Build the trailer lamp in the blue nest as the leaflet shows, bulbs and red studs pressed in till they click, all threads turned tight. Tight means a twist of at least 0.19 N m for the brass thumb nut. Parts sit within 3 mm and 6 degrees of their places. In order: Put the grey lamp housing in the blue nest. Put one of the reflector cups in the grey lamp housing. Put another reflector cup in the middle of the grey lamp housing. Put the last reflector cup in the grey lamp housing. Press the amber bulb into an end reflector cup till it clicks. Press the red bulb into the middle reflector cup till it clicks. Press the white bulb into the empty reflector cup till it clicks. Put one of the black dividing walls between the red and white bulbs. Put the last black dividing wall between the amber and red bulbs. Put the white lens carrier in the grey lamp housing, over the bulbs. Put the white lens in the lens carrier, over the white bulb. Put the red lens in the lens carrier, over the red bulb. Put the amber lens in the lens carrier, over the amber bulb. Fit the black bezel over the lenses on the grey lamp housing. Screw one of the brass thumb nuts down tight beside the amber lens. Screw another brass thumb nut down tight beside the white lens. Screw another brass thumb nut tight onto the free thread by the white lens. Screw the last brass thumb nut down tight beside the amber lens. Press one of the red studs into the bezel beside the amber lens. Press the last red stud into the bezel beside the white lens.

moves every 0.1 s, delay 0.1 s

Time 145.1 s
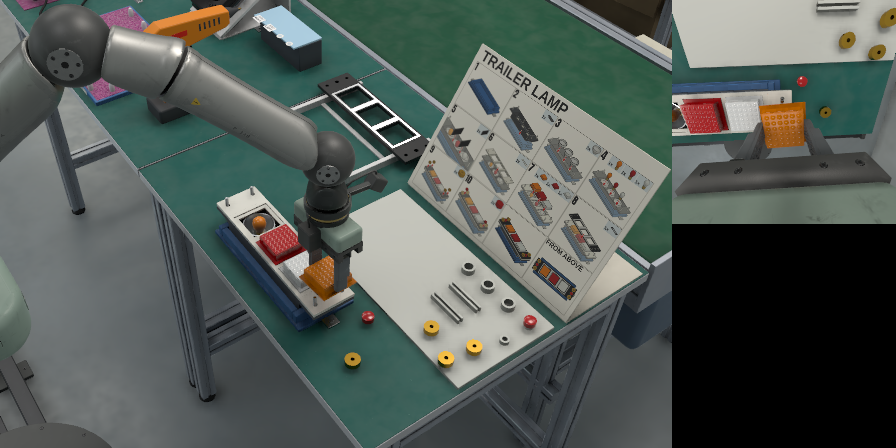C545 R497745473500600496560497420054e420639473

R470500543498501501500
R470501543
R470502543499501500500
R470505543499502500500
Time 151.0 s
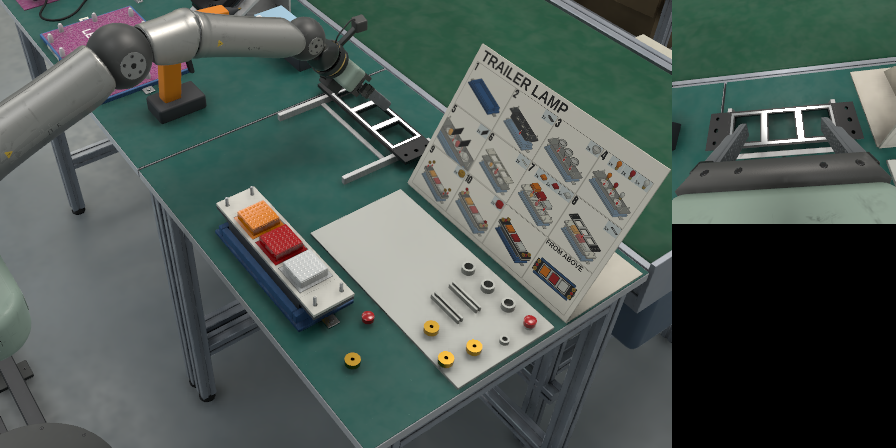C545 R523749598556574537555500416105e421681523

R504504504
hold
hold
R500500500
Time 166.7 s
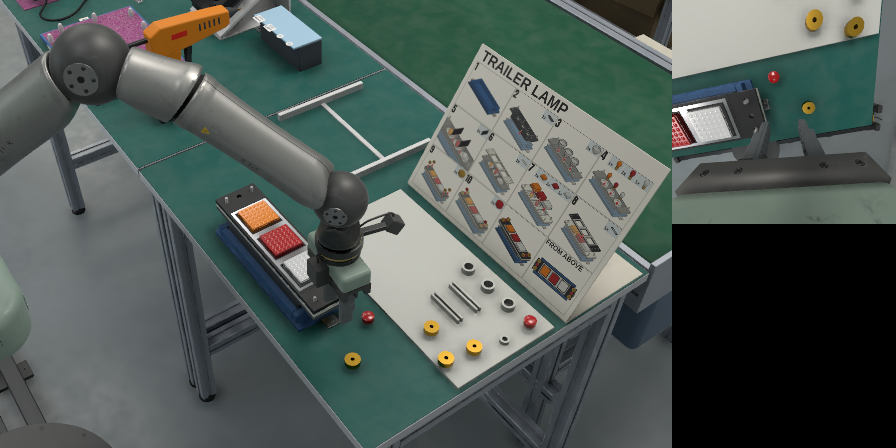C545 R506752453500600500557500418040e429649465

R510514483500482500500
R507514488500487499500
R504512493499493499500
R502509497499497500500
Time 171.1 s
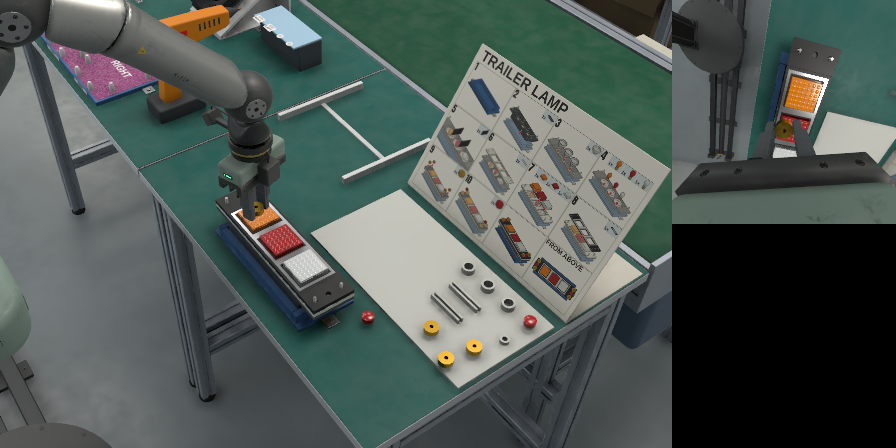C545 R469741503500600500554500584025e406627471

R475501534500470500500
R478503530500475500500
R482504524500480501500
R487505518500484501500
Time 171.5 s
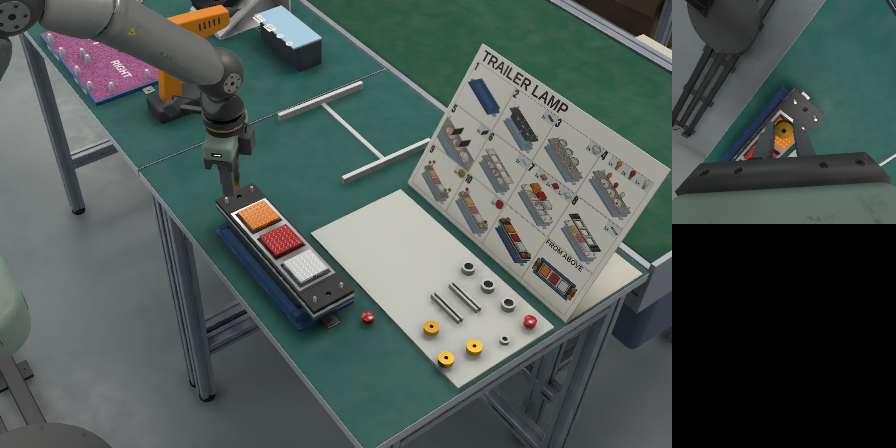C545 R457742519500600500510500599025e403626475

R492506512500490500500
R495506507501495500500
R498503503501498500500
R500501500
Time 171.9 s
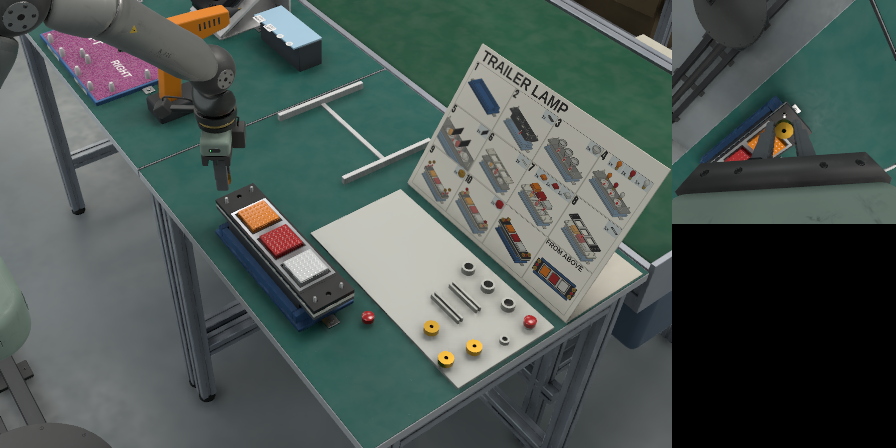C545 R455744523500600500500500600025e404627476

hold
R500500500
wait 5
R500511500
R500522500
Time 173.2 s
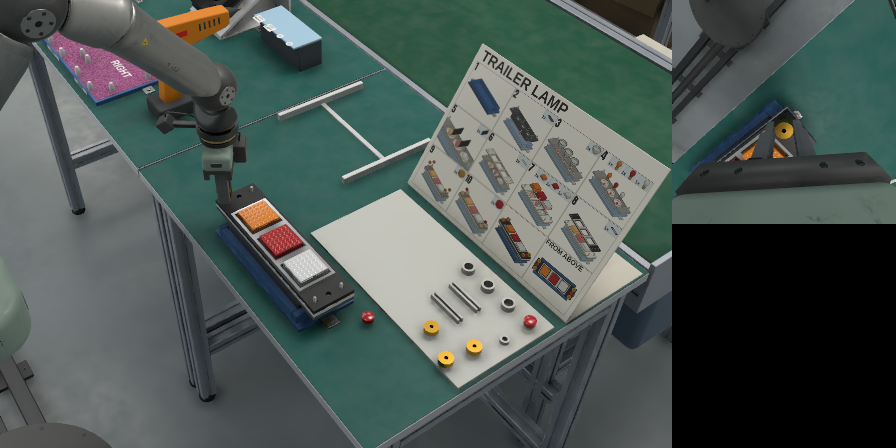C545 R455753523500600500500500600025e409631479

R500505500
hold
hold
hold
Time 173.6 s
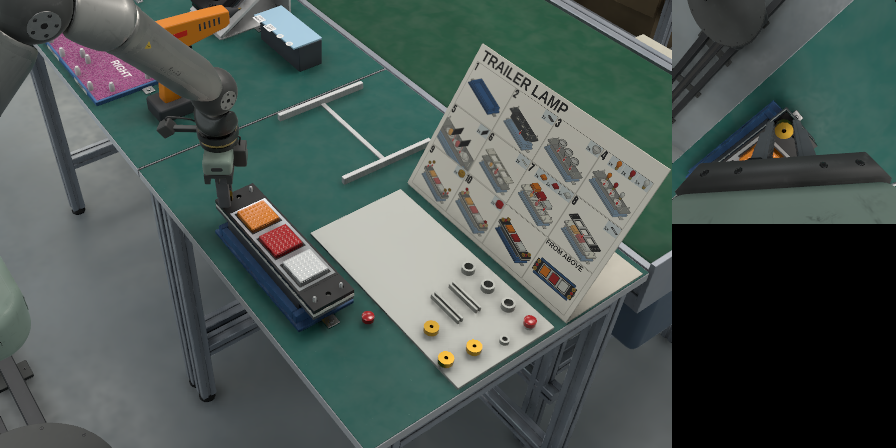C545 R455755523500600500500500600025e410631479

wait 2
R501502500500521500500
R500502500500543500500
R500502500499550500500
R500502500499550500500
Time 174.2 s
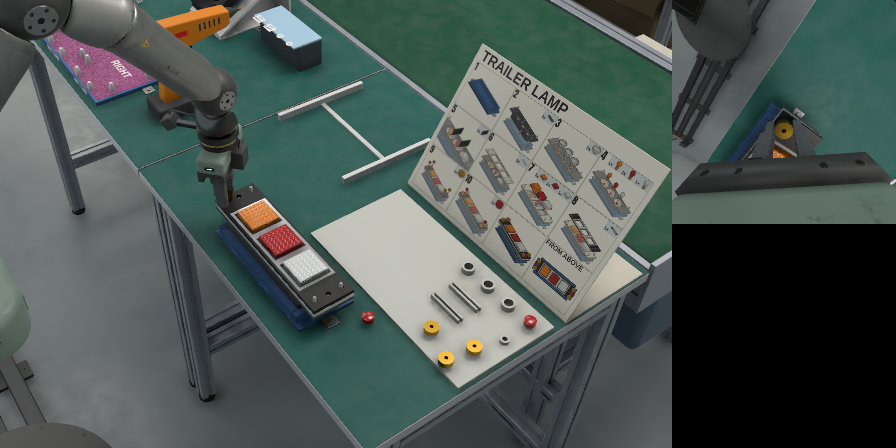C545 R455755523500600500532500595025e408631481

R500502500500551500500
R500502500500551500500
R500502499500551500500
R500502499500551500500
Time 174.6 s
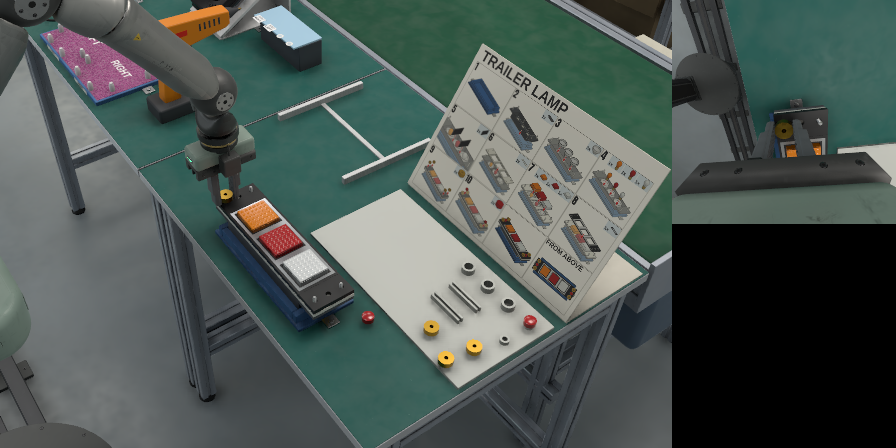C545 R455755523500600500593500537025e403630489

R500502499500551500500e490501518
R500502500500551500500
R500502500500550500500
R500502500500551500500
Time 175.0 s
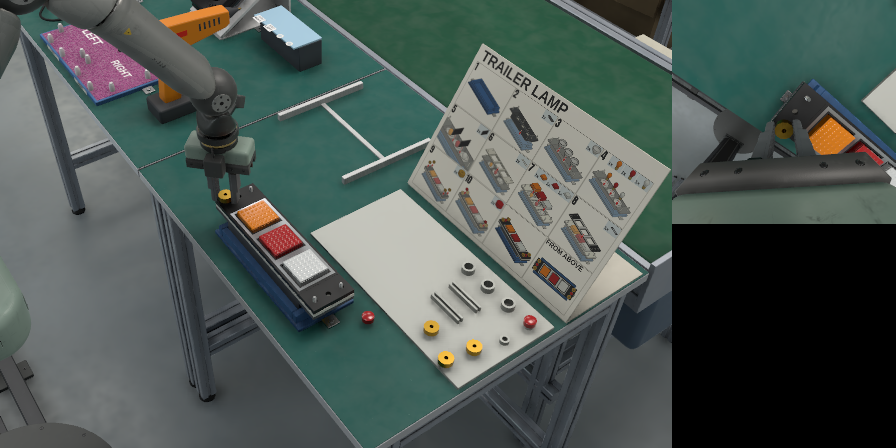C545 R455755523500600500592500462025e399630496

R500502499500551500500
R500502500500551501500
R500502500500551501500
R500502500500551500500
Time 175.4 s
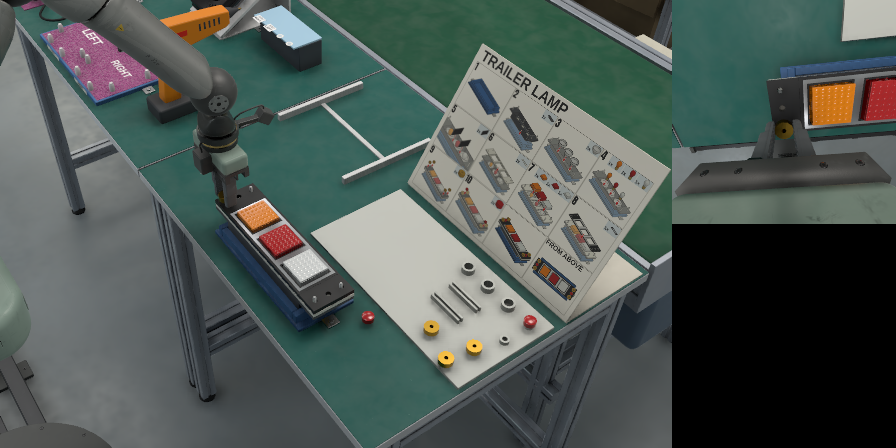C545 R455755523500600500539500408025e396631502

R500502500500551500500
R500502500500551500500
R500502500500551500500
R500502500500551500500e490508519
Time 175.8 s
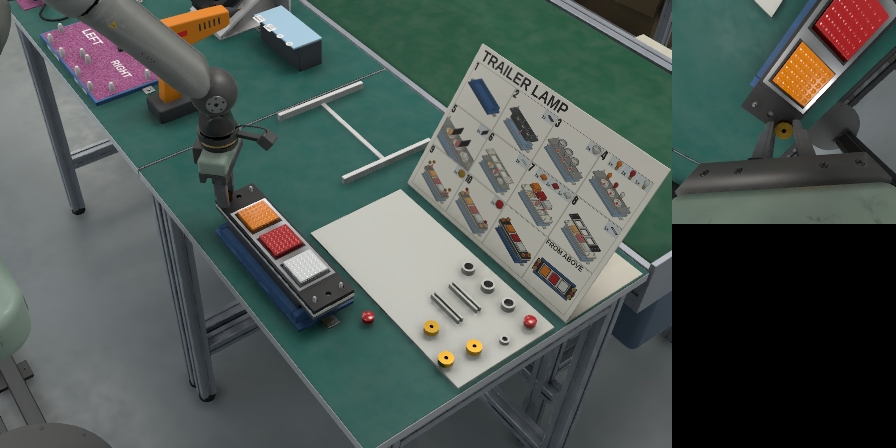C545 R455755523500600500463500407025e392633509

R500502500500551500500
R500502500500550500500
R500502500500550500500
R500502500500551500500
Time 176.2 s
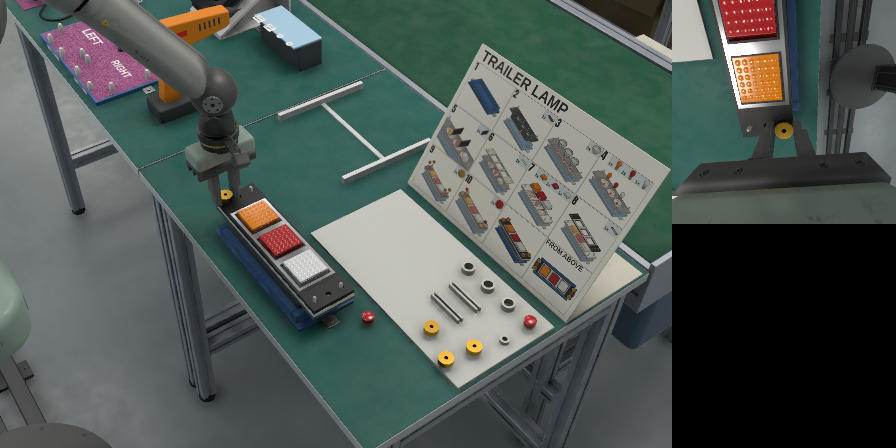C545 R455755523500600500409500459025e388636516

R500502500500551500500
R500502500500548500510
R500502500500529500508
R500502500500510500500
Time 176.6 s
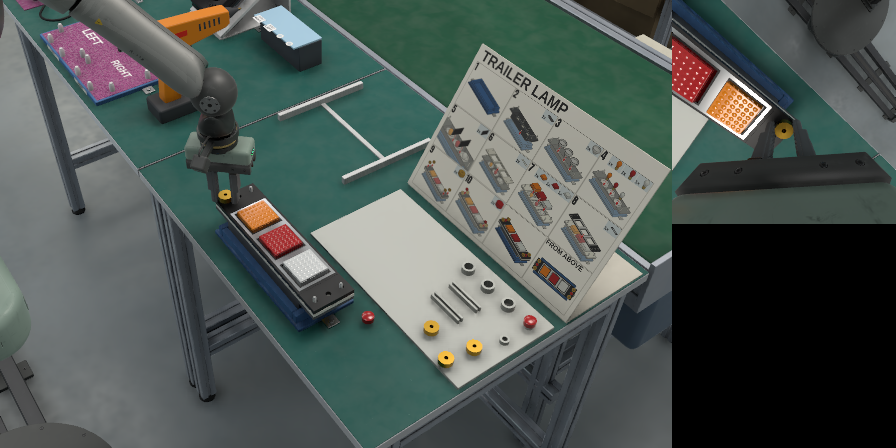C545 R455755523500600500403500524034e385639522

hold
R500500501500496500500
R500500501500477500500
R500500500500456500500e507493488
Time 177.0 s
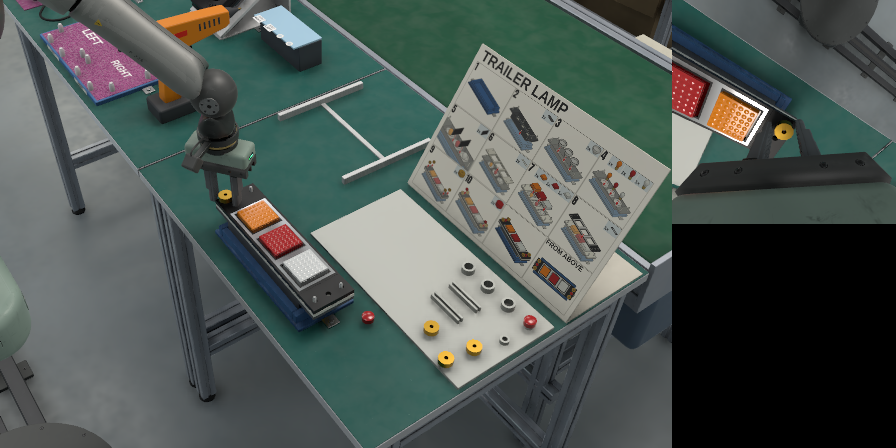C545 R455755523500600500405500530033e385640522

R500499499500448500500
R500499500500446500500
R500500500500446500500
R500500500500446500500
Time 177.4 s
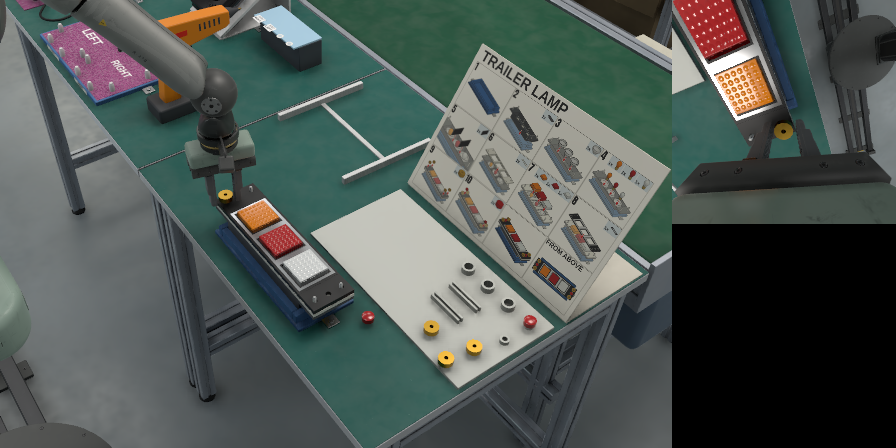C545 R455755523500600500415500448033e389635514

R500500500500446500500
R500500500500447500500
R501500500500446500500
R500500500500446500500
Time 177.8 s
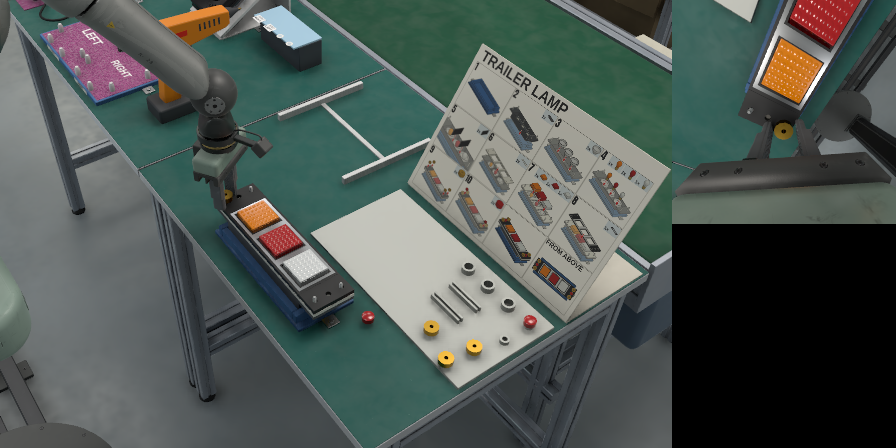C545 R455755523500600500481500402033e394632506

R500500500500446500500
R500499500500446500500
R500500500500446500500
R500500500500447500500e508498488
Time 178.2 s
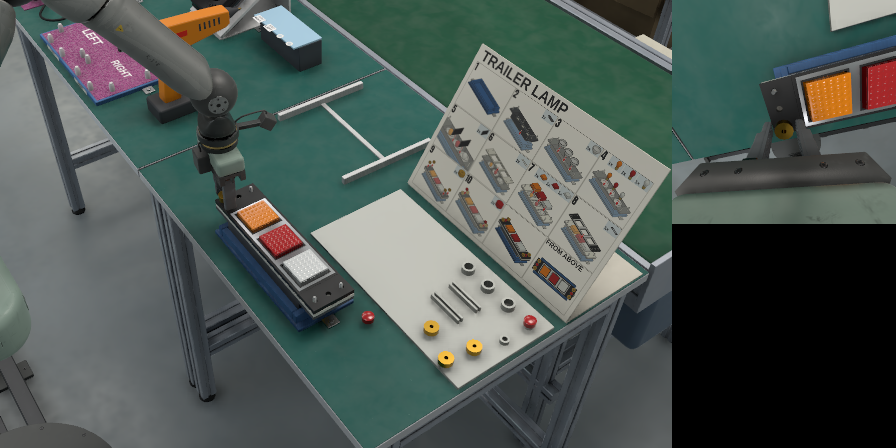C545 R455755523500600500552500415033e397631500

R500500500500447500500
R500500500500446500500
R500500500500446500500
R500500500500446500500
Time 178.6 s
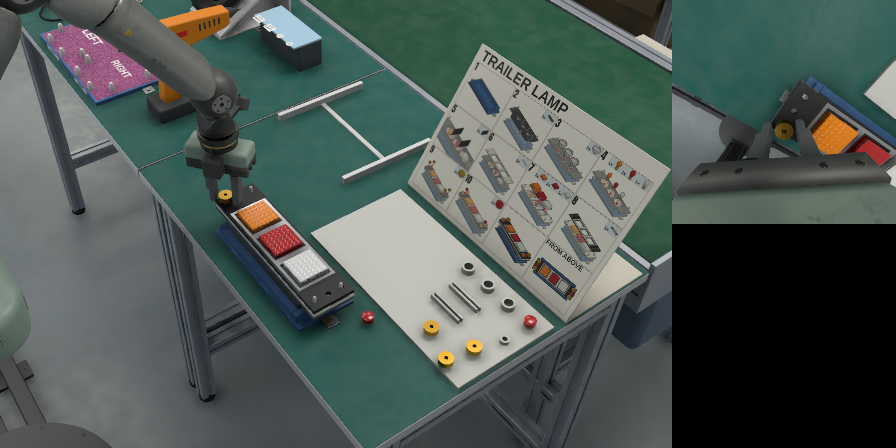C545 R455755523500600500598500481033e401630494

R500500500500447500500
R500500500500447500500
R500500500500446500500
R500500500500446500500
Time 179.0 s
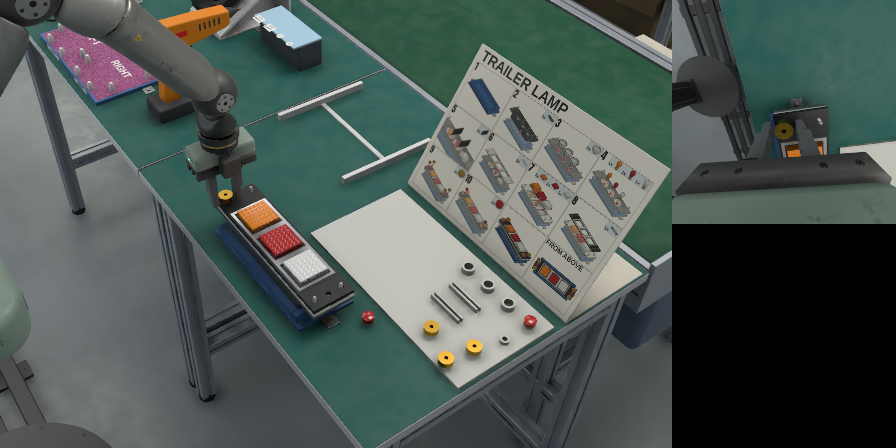C545 R455755523500600500573500568033e406630485

R500500500500446500500
R500500500500446500500e508502487
R500500500500446500500
R500500500500451500500
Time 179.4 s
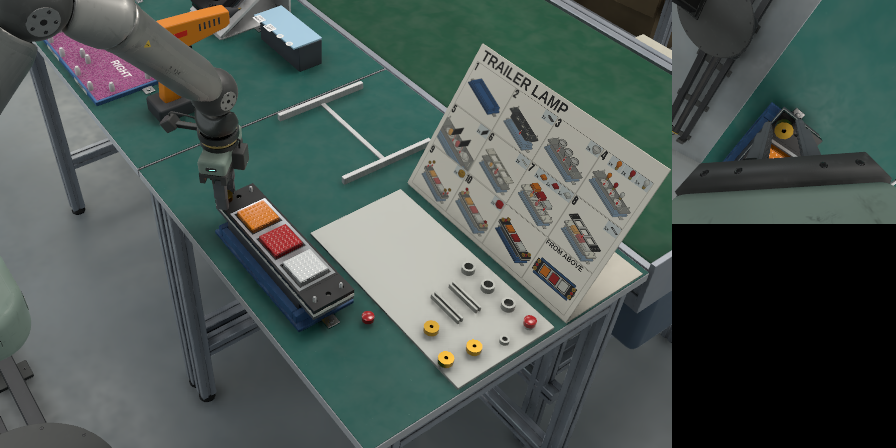C545 R455755523500600500508500600033e409631480

R500500499500470500500
R500500500500490500500
hold
R500500500500500500487
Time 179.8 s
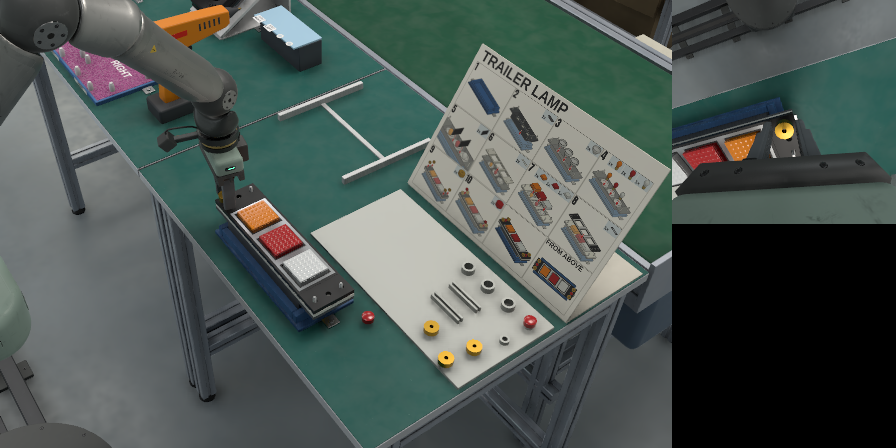C545 R455755523500600500461500592033e412632476

hold
hold
hold
R500500500500501500495
hold
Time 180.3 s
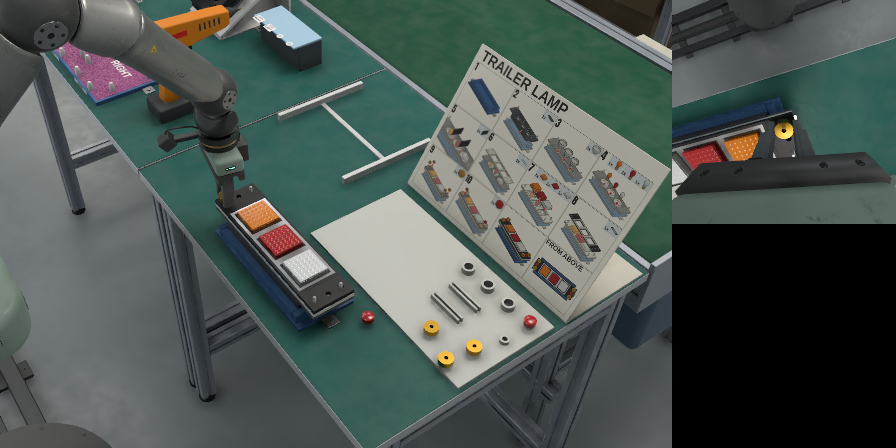C545 R455755523500600500461500592024e412632476

hold
hold
hold
R500500500500523500500
R500500500500546500500
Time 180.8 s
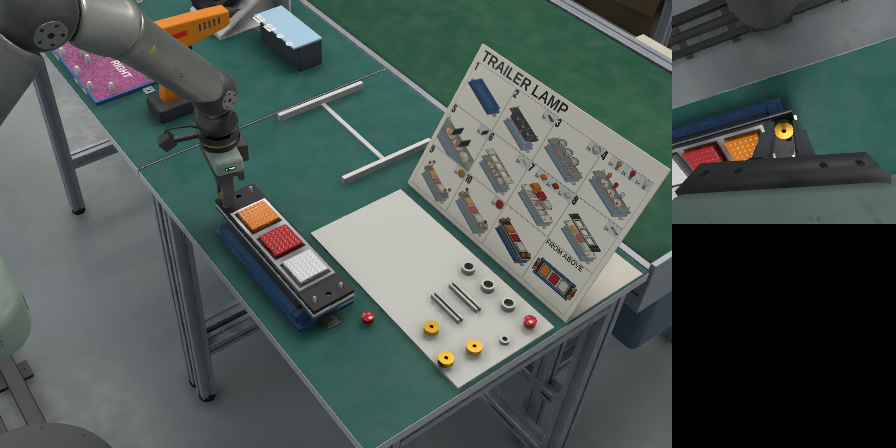C545 R455755523500600500461500592024e412632476

R500500500500553500500
R500500500500554500500
R500500500500554500500
R500500500500554500500
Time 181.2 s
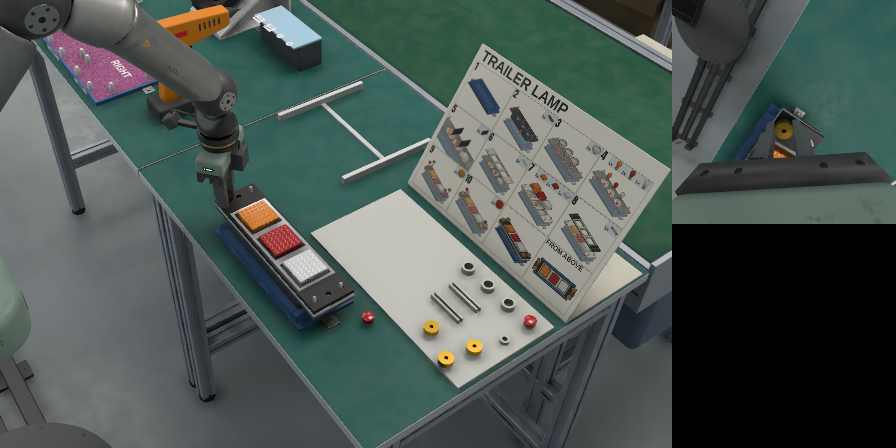C545 R455755523500600500537500593024e408631482

R500500500500554500500
R500500500500554500500
R500500500500554500500e489500518
R500500500500554500500
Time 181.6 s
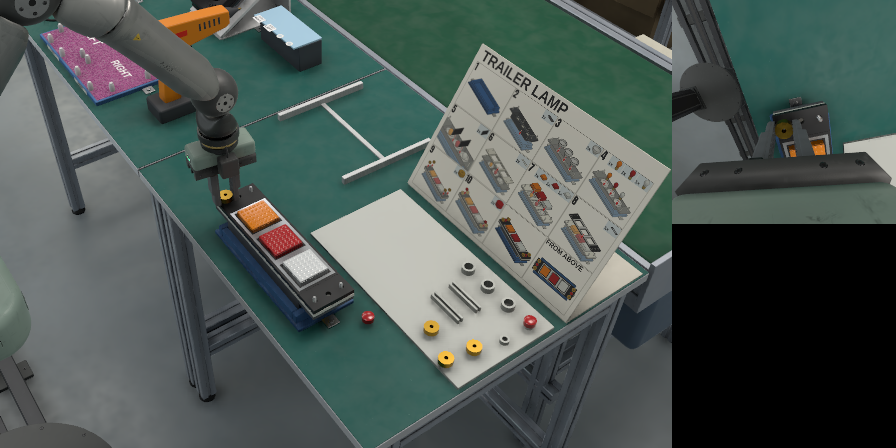C545 R455755523500600500594500535024e404630489

R500500500500553500500
R500500500500553500500
R500500500500554500500
R500500500500554500500
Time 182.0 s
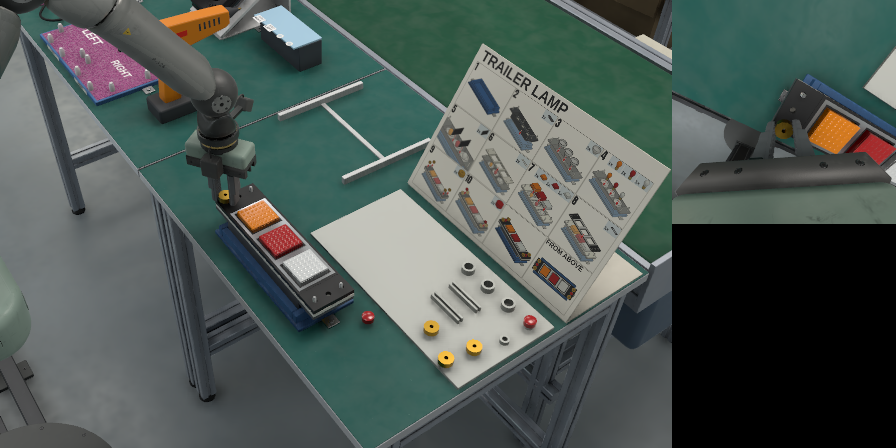C545 R455755523500600500589500455024e399630496

R500500500500554500500
R500500500500554500500
R500500500500554500500
R500500500500554500500
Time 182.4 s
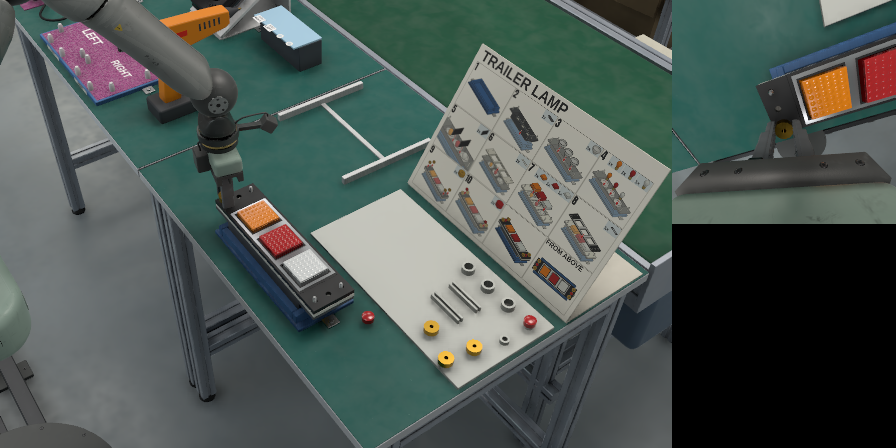C545 R455755523500600500515500401024e394632504

R500500500500554500500e489506519
R500501500500554500500
R500501500500553500500
R500501500500554500500
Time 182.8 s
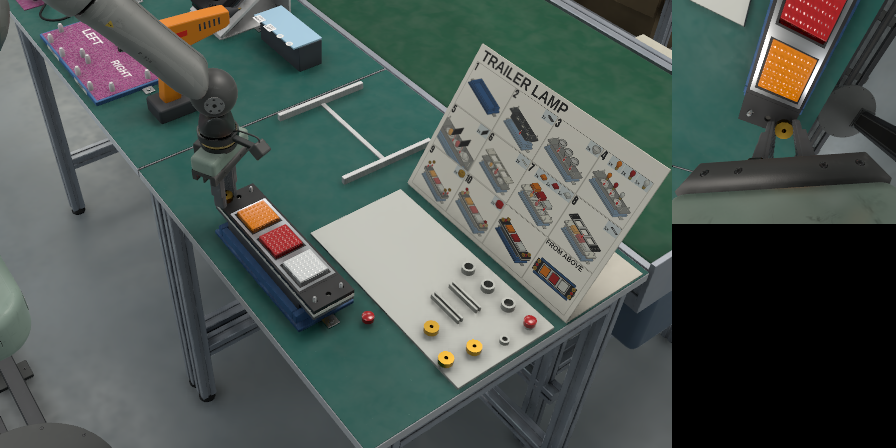C545 R455755523500600500437500423024e390634512

R500501500500554500500
R500501500500554500500
R500501500500554500500
R500501500500550500510
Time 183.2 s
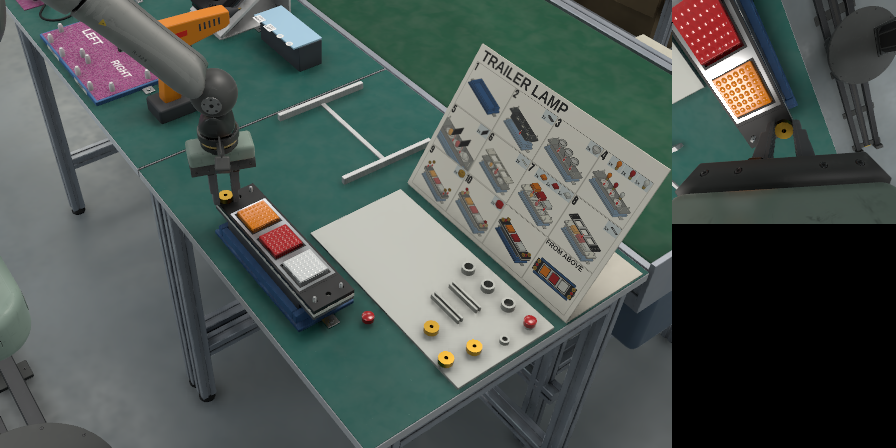C545 R455755523500600500401500485024e387637518

R500500500500530500500
R500500500500510500500
hold
R500501500500496500500e499502502
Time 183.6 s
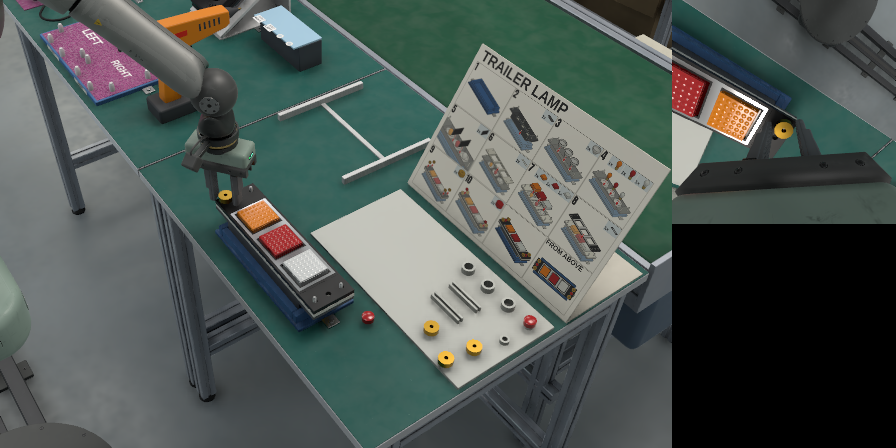C545 R455755523500600500405500533034e384640523

R500501500500476500500
R500500500500456500500
R500499499500448500500
R500499500500446500500
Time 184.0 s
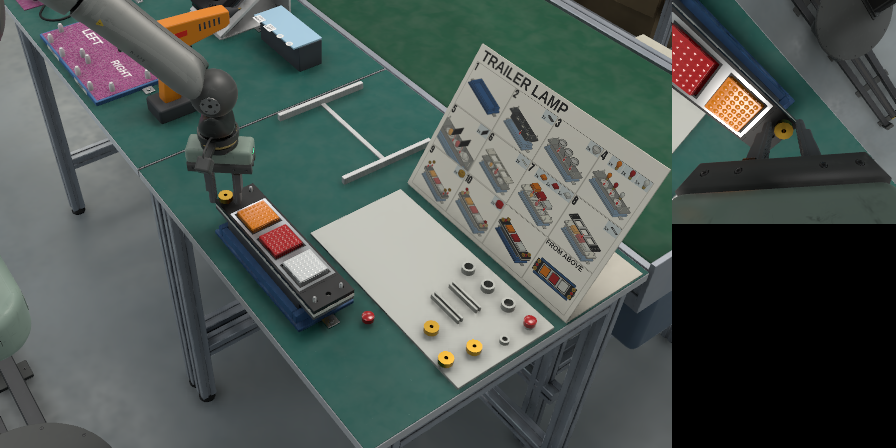C545 R455755523500600500401500488034e387637518

R500500500500446500500
R500500500500446500500
R500500500500446500500
R500500500500446500500
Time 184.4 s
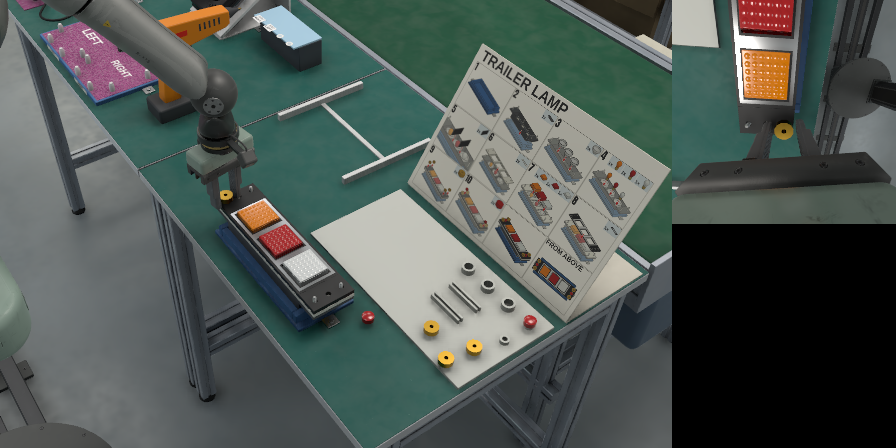C545 R455755523500600500435500424034e390634511

R500499500500446500500
R500500500500446500500
R500500500500446500500
R500500500500446500500
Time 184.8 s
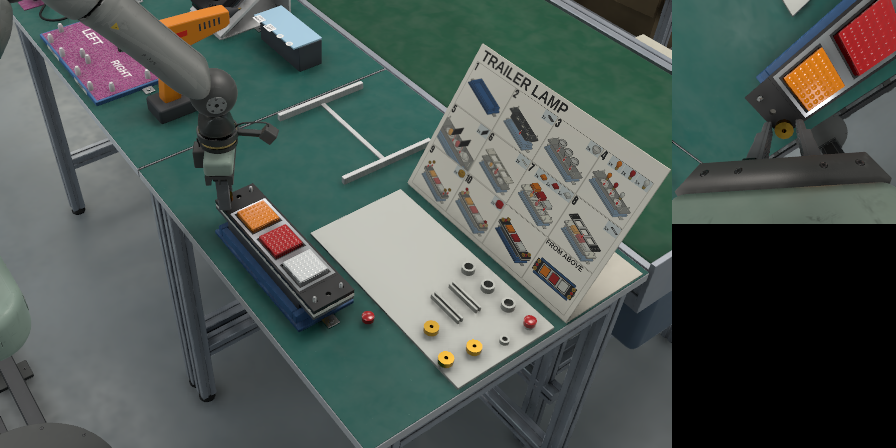C545 R455755523500600500513500401034e395632504

R500500500500446500500e508498488
R500500500500447500500
R500500500500447500500
R500499499500446500500
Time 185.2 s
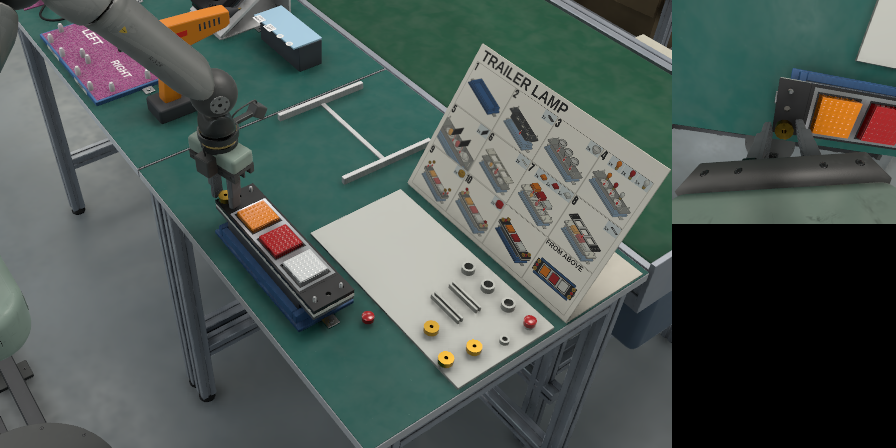C545 R455755523500600500588500452034e400630496

R500499500500446500500
R500500500500446500500
R500500500500446500500
R500500500500446500500
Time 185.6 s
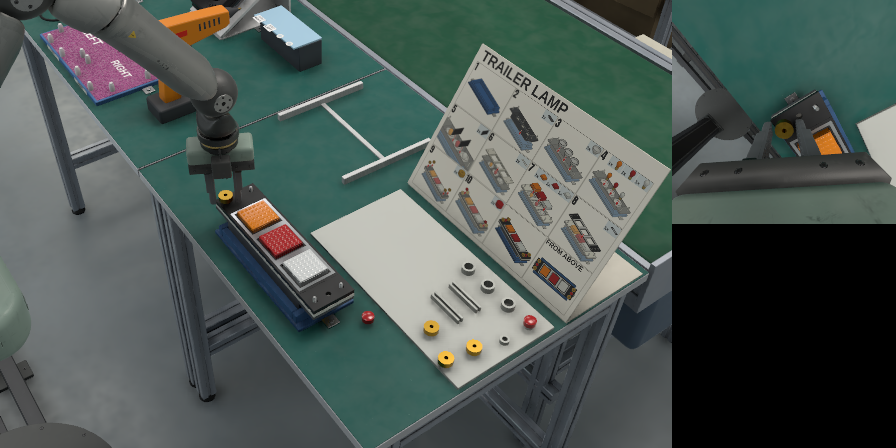C545 R455755523500600500594500533034e404630488

R500500500500447500500
R500500500500447500500
R500500500500446500500
R500500500500446500500
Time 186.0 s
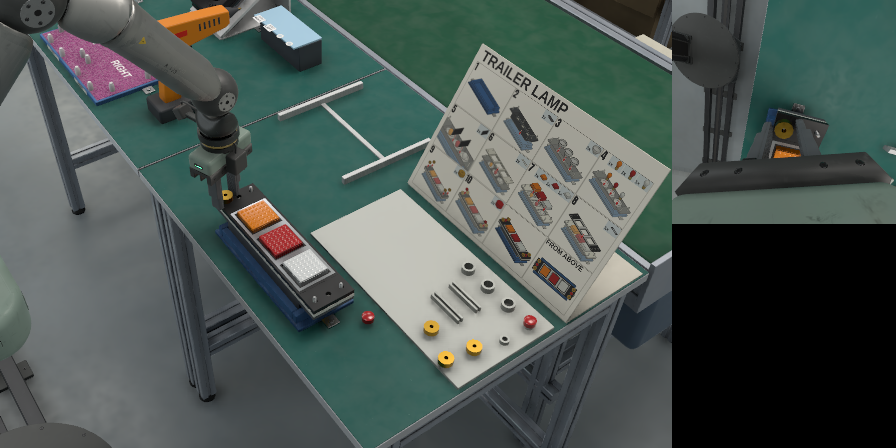C545 R455755523500600500539500592034e408631481

R500500500500446500500e508503487
R500500500500450500500
R500500500500470500500
R500500500500490500500
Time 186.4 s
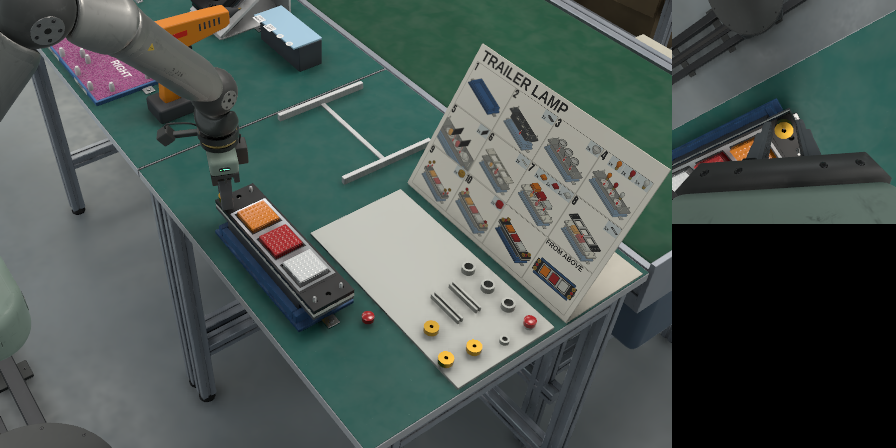C545 R455755523500600500469500595034e411632477

hold
R500501500500501500486
hold
R500500500
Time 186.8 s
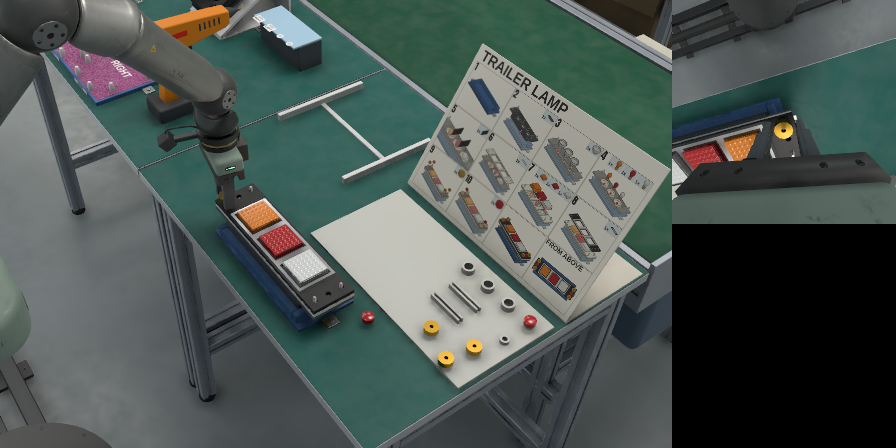C545 R455755523500600500461501592024e412632476

hold
R500500500500500500495
hold
hold
hold
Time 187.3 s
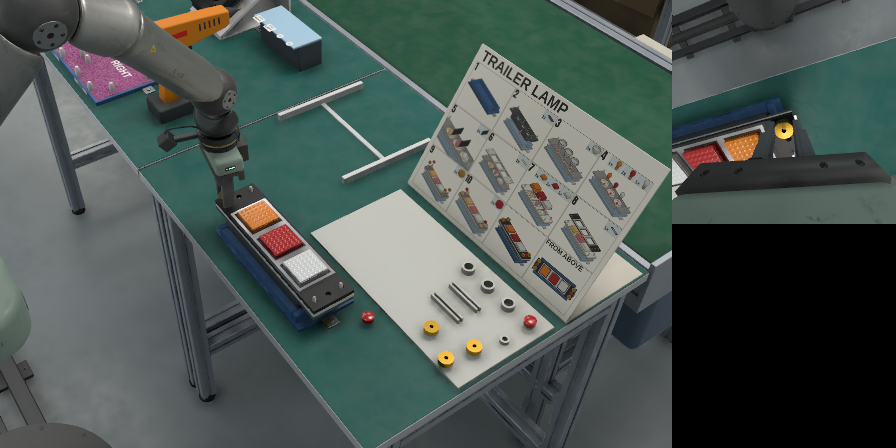C545 R455755523500600500461501592024e412632476

hold
R500500500500523500500
R500500500500546500500
R500500500500553500500
R500500500500554500500
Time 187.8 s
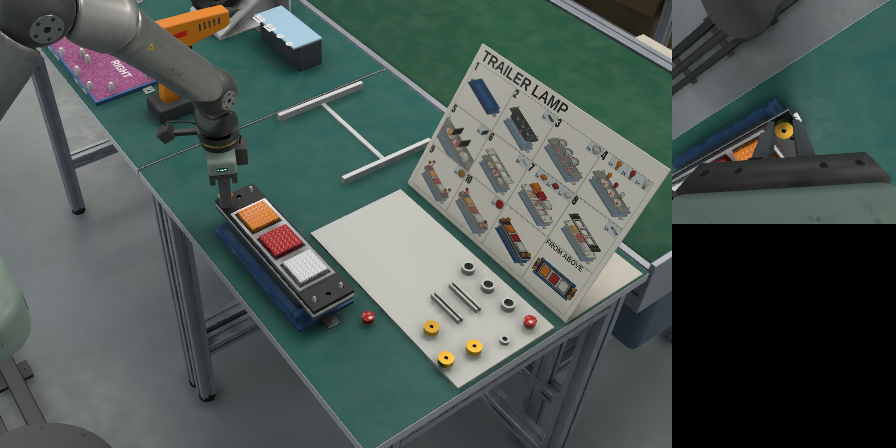C545 R455755523500600500495500600024e410632479

R500500500500554500500
R500500500500554500500
R500500500500554500500
R500500500500554500500
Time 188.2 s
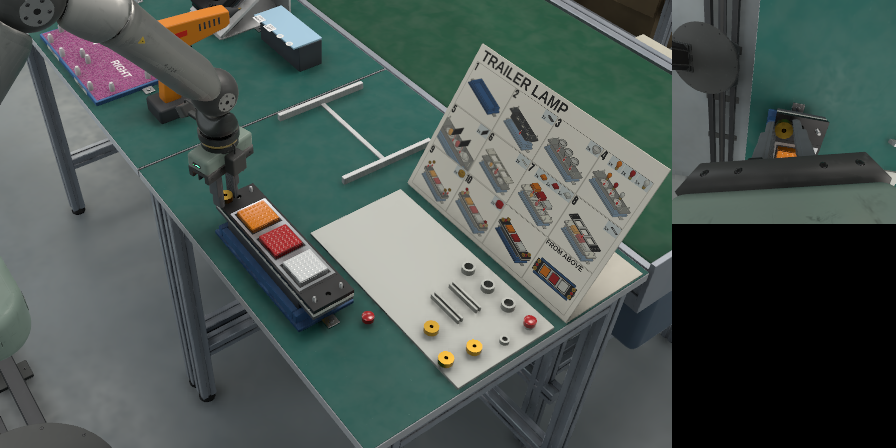C545 R455755523500600500571500570024e406630485

R500500500500554500500e488499519
R500500500499554500500
R500500500499554500500
R500500500500553500500
